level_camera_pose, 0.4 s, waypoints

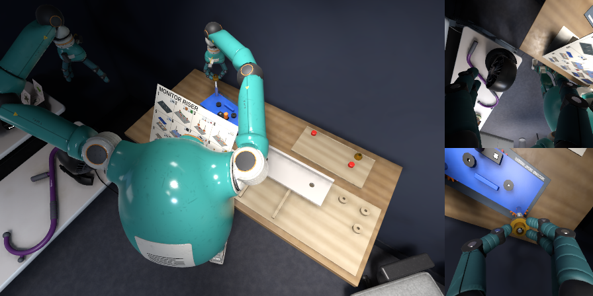R -57 853 957, -1 100 0, -98 -1 19, 22, tips 0 -20 145, 12 20 146, -12 19 146. L -535 660 748, 1 100 -1, 99 -1 -14, 126, tips 0 75 145, 12 -74 147, -12 -74 147. Base. Camera 1876, -2 84 54, 100 3 0
R486713489499600500402499519022t500500500i500500500m500500500 L366665437501600499599499486126t500500500i500500500m500500500 B500500500

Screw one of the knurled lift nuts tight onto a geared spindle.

R486716489500600500424500564007t500505499i500496499m500497499
